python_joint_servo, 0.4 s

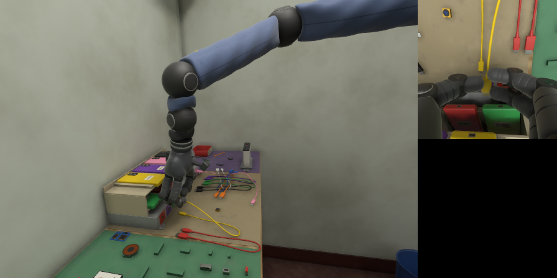R joints 93 8 -115 79 -68 -5 68, 872 47 875, 19 -9 -98, -7 99 -11, 5, tips 0 -16 160, 15 9 161, -15 14 161. Torso joints 775. Base. Camera 495 499 1200, 49 -84 -23, -87 -49 -5
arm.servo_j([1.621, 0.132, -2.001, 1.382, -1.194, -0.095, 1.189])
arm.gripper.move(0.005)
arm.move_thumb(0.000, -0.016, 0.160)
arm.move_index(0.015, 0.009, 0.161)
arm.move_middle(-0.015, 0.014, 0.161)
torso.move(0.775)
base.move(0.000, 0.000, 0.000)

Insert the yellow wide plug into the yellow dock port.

arm.servo_j([1.716, 0.232, -1.977, 1.586, -1.124, -0.217, 1.196])
arm.gripper.move(0.000)
arm.move_thumb(0.000, -0.006, 0.154)
arm.move_index(0.015, 0.002, 0.157)
arm.move_middle(-0.015, 0.005, 0.157)
